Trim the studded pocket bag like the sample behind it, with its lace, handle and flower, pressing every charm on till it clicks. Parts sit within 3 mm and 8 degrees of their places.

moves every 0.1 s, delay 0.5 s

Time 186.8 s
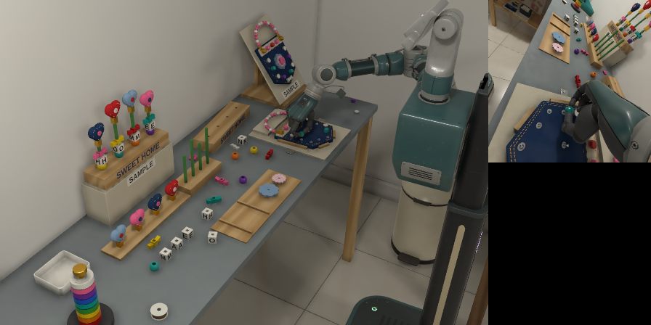C535 R545780689500600499422499438004t517533606i518560608m507544566r490541559l479540554e644724716

R501508500
R501506499
R501504498
R501503499
R500501499
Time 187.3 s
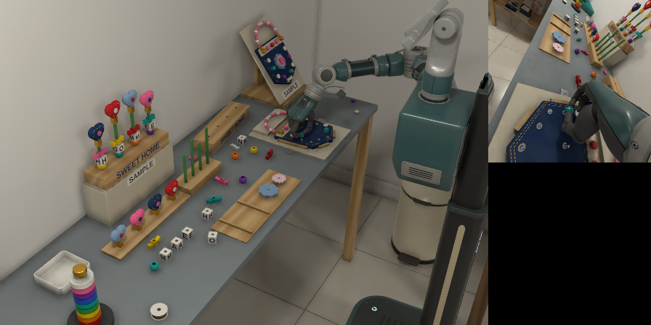C535 R545781689500600499422499438004t517533606i518560608m507544566r490541559l479540554e644725716

Rt501501499i501496498m500500501
Rt501502499m499500500
Rt501503499i501495498m500500499r500501499l500501499
Rt500502499i500496498
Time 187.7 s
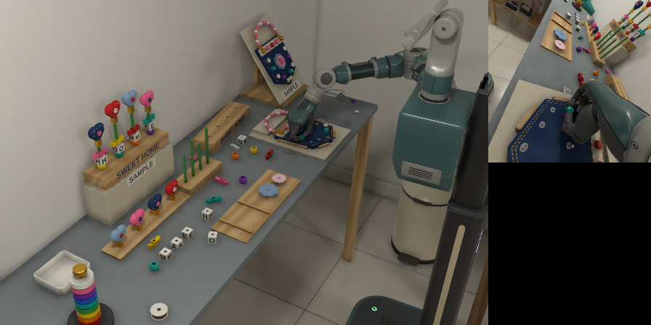C535 R545784689500600499422499438004t517533606i518560608m507544566r490541559l479540554e644725716

Rt500501500i500499500m501500500l501500500
Rt500499500i500501500m500500501r500499501l500499501
Rt500498500
Rt500497500i500502500
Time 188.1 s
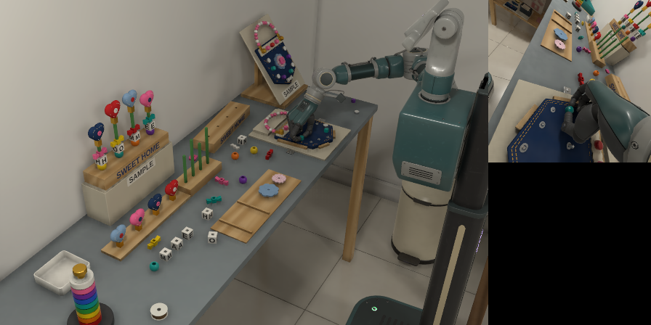C535 R545784689500600499422499438004t518533606i518560608m506544567r490541559l479540554e644726716

Rt500497501i500503500
Rt500497500
Rt500499500i500503500m500499503r500500502l500500502
Rm500499505r500499503l501498503
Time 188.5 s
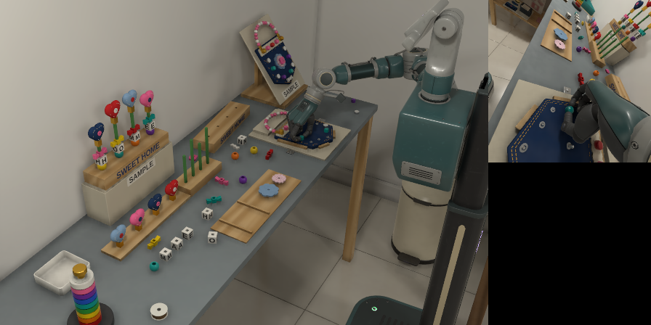C535 R545784689500600499422499438005t518533606i518561608m507544566r490542559l479541553e644726715

R501498499m500500506r500498503l501498503
R500497499t500503500i500497500m500500505r500500505l501499504
R500491499t499505500i500495500
R499486499i500495500l500501502
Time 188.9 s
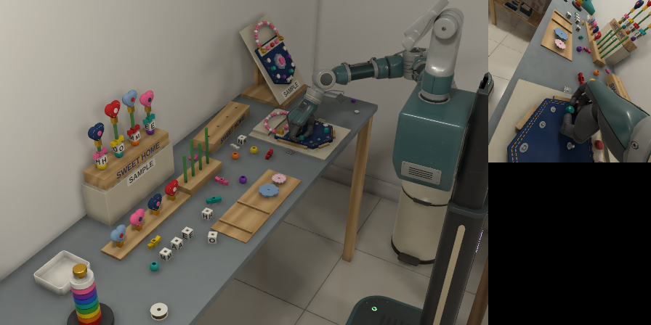C535 R545784689500600499422499438010t518529606i518564608m506544567r490541559l478540554e644726715

R500489499i501495500
R500497499i500495500
R500503499t500501500i500497500
R500506499t500502500
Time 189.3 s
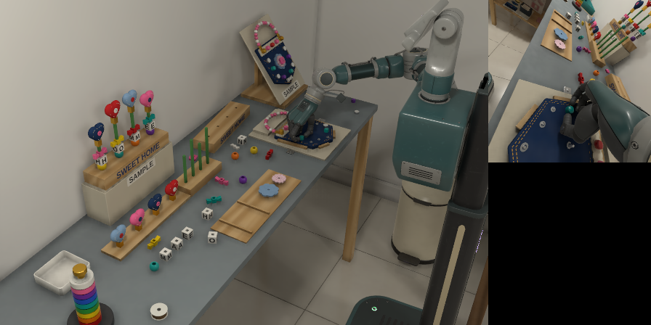C535 R545784689500600499422499438011t518529606i518565608m506543572r490539563l479538557e644725716

R501510498t500503500
R501513498t501502499i501496498m500500499r500500499
R501516499t501502499i501495499m500500498r500500498l500500498
R501520499m500500497r500500497
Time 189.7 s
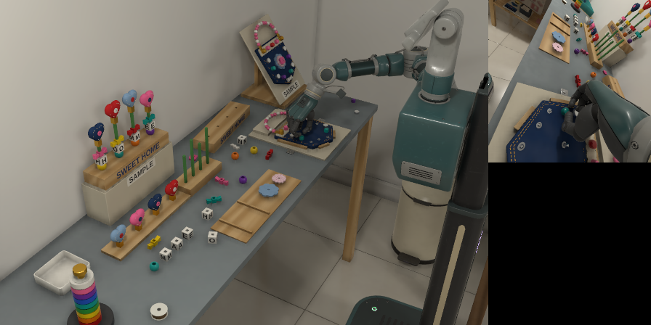C535 R545780689500600499422499438002t517534606i519558608m506543574r490541566l479539560e644725716

R502520499l500500498
Rm500500498
Ri500495500
hold
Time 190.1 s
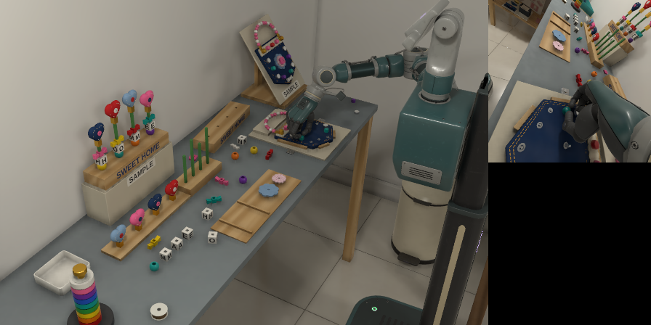C535 R545782689499600499422498438000t517535605i519557607m506543574r490541566l479539560e644725716

R502517499
R502508499t500501501i500497501m500500501
R502499500t500498502i499502502m500500502r500500502l501500501
R503490504500501499500t500493503i499508502l500500502
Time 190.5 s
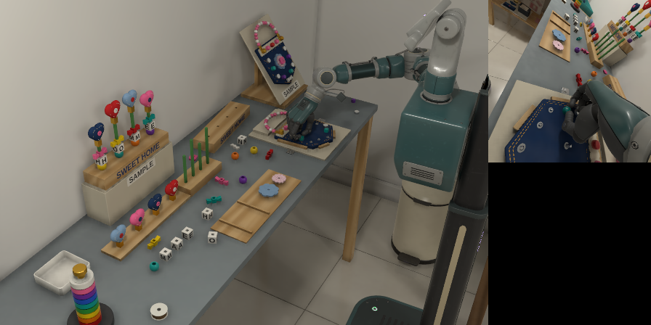C535 R545783689498600499421498438001t517535604i519557606m506543571r490540563l478539557e643726715

R505482512501502500500i499509502m500500502r500500502l500500502
R508481527501504500500t500496501m500500502
R511488541500506500500r500500501
R512495550500507500500i499500500
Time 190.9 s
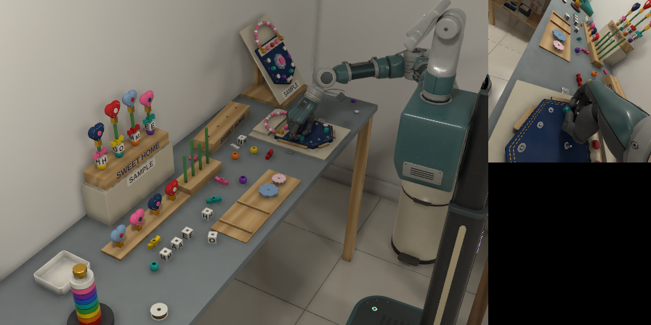C535 R545783689499600499422498438000t517535604i519557606m507543571r490540563l478539557e643726715

R513498553500507500500i500499500e512490500
R513499552500508500500e508493500
R513498552501508500500
R514500552501507500500
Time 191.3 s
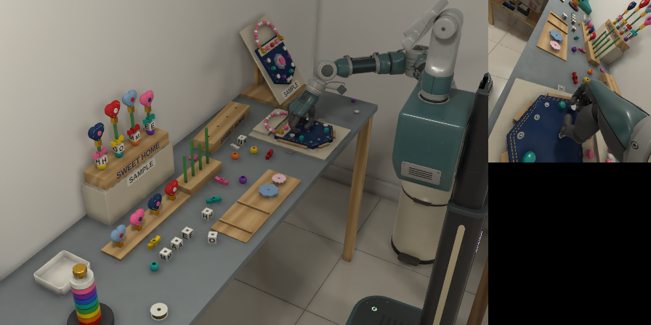C535 R546778695500600499420499440011t517528607i518566608m507543573r490540565l478539559e646723716

R513499553501507500500
R513500552500507500500
R512500551500507500500
R512502549501507500500
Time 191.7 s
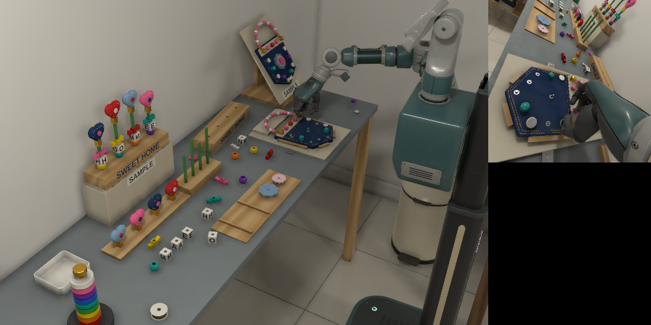C535 R552776718499600499414499449011t517528607i518566608m507543574r490540566l478539559e652720715

R511504545501507500500
R510508536501505500500
R507510527500504500500e482504501
R504511515
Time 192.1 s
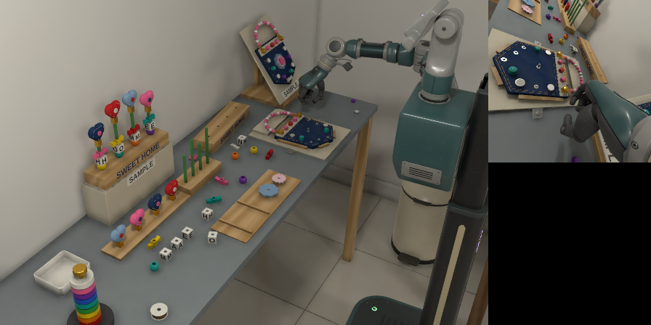C535 R558776740499600499409499458011t517528607i518565608m507543574r490540566l478539559e652720715

R502510506501501500500
R501507500
hold
hold
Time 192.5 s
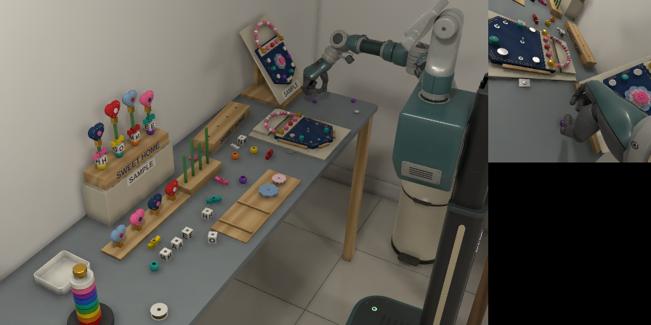C535 R563779759499600499406499467011t517528607i518565608m507543574r490540566l478539559e646723716

hold
R500505498
R500510497
R500513497
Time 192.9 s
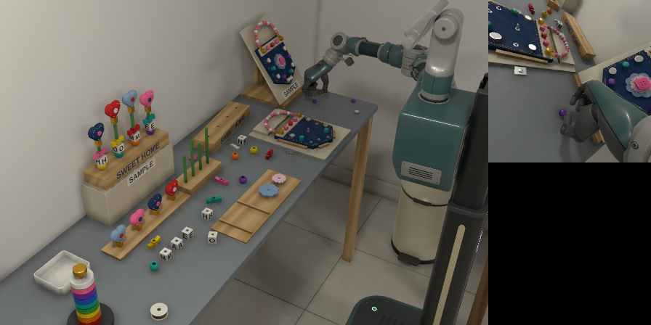C535 R564783764499600499405499469011t517528607i518565608m507543574r490540566l478539559e643724716

R501511498501500500500
R501509498
R500505499
R500503499
hold
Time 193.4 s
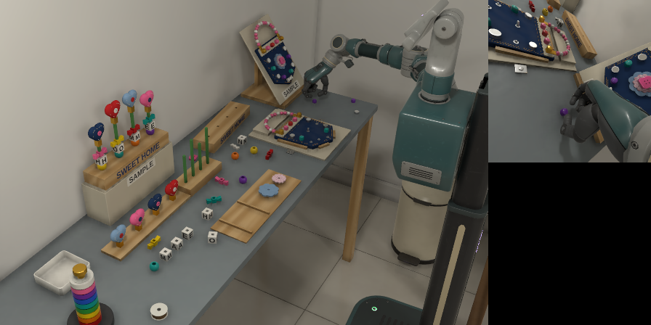C535 R564785764499600499405499469011t517528607i518565608m507543574r490540566l478539559e642725716

R501499498
Rt500503500i500497500
Rt500505500i500495500
Ri500495500
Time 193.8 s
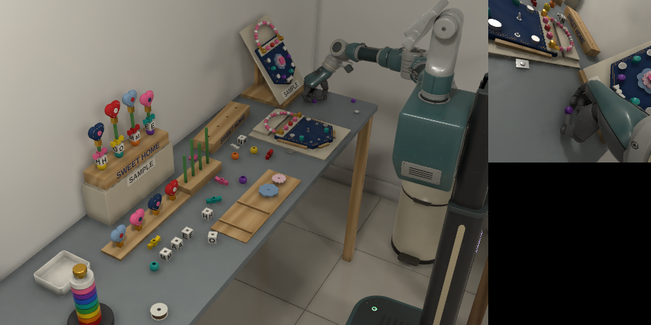C535 R564790764499600500405499469011t517528607i518565608m507543574r490540566l478539559e642726716

Ri501495500
Rt500500499i500499500
Ri501498498
Rt501502498i501496497m500500497r500500497l501500498
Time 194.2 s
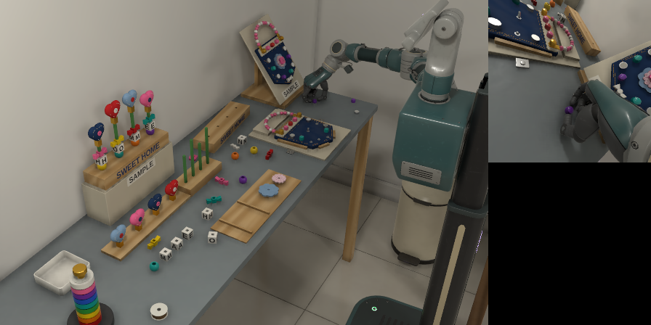C535 R564790764499600500405499469010t517529607i518565608m507543574r490540566l478539559e642726716

Rt501504497i501495497
Rm500500497r500500497l501500497
Rt500505498i501494498m500500497r500500497
Ri501493498m500500497l500500498
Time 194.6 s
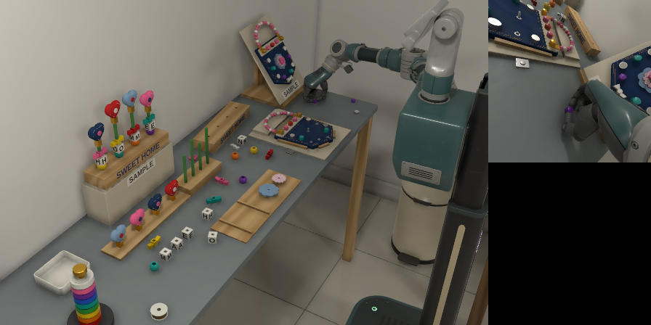C535 R564790764499600500405499469005t517532607i518560609m507543574r490540566l478539559e642726716

Rm500500497r500500497l500500498
Rm500500497l500501498
R500495497m500500497r500500497l500501498
R500490494
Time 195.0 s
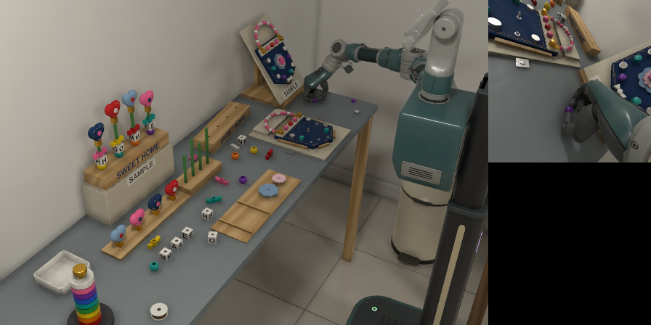C535 R564790764499600500405499469004t518533606i519560607m507543571r490540563l479539557e642726716

R500489484500498500500m500501497r499501498l500501498
R500491474500497500500
R499492464500496500500
R499491457500496500500m500501499r500501499l500501499
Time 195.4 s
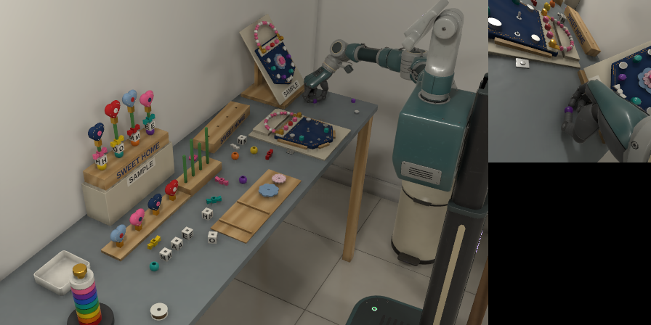C535 R564790764499600500405499469004t518533607i519559608m507543567r491540560l479540554e642726716

R499492452500496500500
R498492449500495500500
R498492450499495500500r500501499
R498493454499495500500
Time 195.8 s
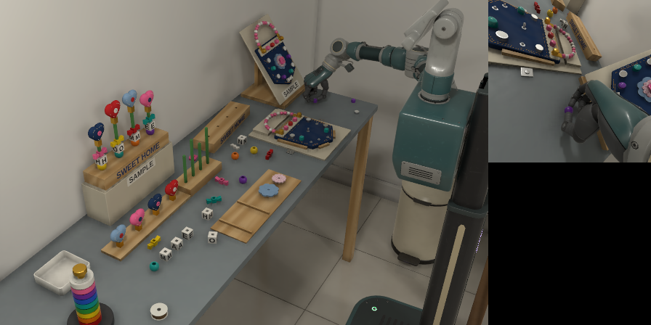C535 R564787760499600500405499467004t518532607i519559608m507544564r490541558l479541552e647724715

R499494460499496500500
R499494465500497500500
R500495471500497500500
R500496477
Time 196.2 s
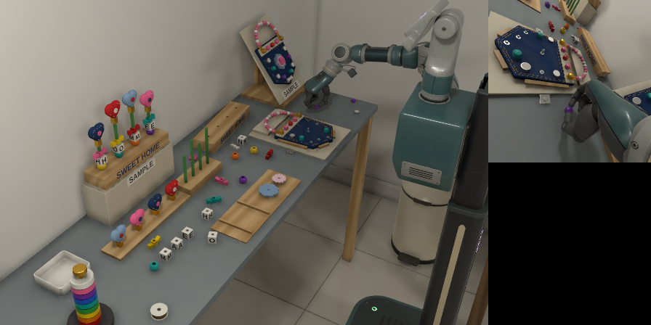C535 R563783739500600500408500461005t518532607i519559608m507545563r490542556l478542551e656721714

R500499484499498500500
R500502490
hold
hold
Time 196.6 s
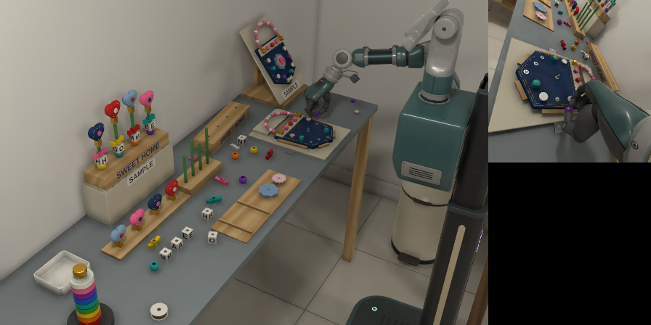C535 R562781722500600500410499456005t518532607i519559608m507545563r490542556l478542551e660718713

R500499499
hold
R500500499e499496501
R500503499
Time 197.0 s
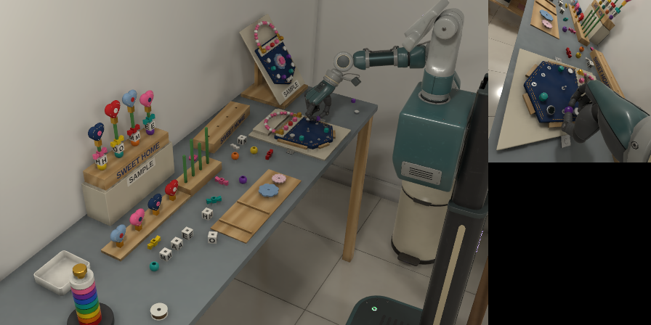C535 R561780715500600499412499453005t518532607i519559608m507545563r490542556l478542551e661718713

R499505500
R499507499
R500506499
R501504499
R501502499501500501500
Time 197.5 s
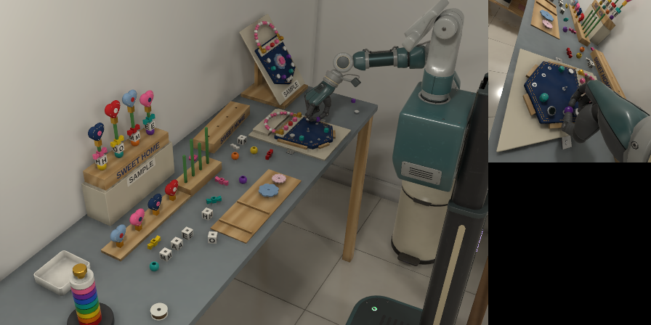C535 R561781715500600499412499453005t518532607i519559608m507545563r490542556l478542551e661718713

R500501498
hold
hold
Rt500503499i500497498
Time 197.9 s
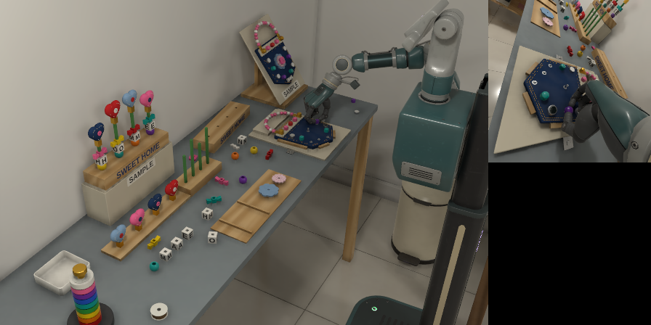C535 R561783715500600499412499453005t518532607i519559608m507545563r490542556l478542551e660718714

Rt500500501i500499500
R501500499t500499500i500501500
Rt500498500i500502500
Rt500497500i500503500
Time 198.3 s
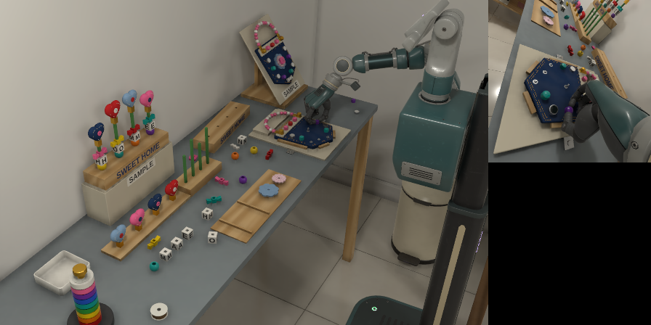C535 R561784715499600500412499453005t518532607i518559608m507545563r490542556l478542551e660718714

Rt500496501i500503500
Rt500497500i500504500m500500501r500500501l500500501
Rt500500499m500499505r500500503l501498503
Rm500498507r500499504l501497504
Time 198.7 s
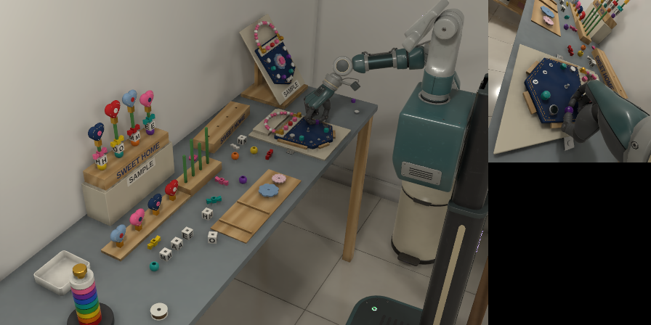C535 R561784715499600500412499453006t518532607i518560608m507545563r490542556l478542551e660718714

Rm500498508r500498506l500499504
Ri499500500m500500506r500500504l500500503
Rr500500504l500500503
R500495499t500505500i500495499m500501503r500499504l501499504
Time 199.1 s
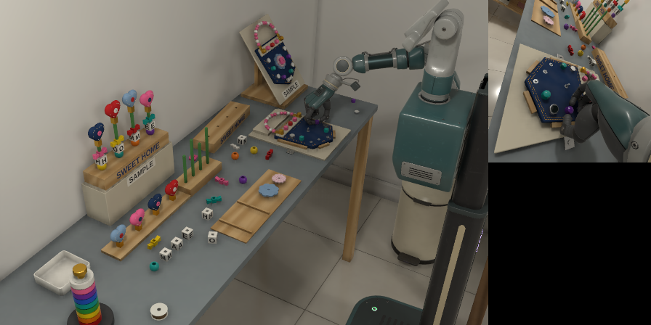C535 R561784715499600500412499453012t518528607i518564608m507545563r490542557l478542552e660718714

R500488499
R499487499i501495500
Ri501495500
R500500498t500501500
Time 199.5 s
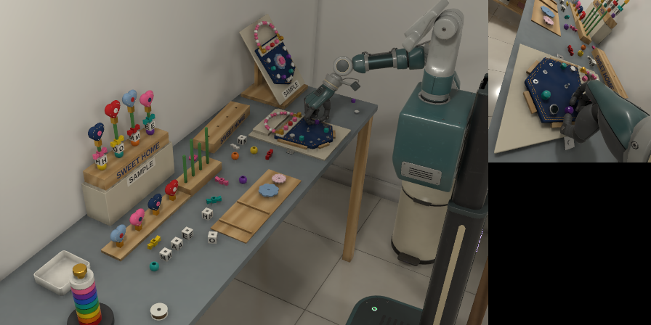C535 R561784715499600500412499453010t518529606i518565608m507543572r490541563l478540557e660718714

R500504499t500502500
R501507499t500503500
R501511499t500500499i500498499m500500499l500500499
R501513498t500502498i500496498m500500498r500501498l500500498
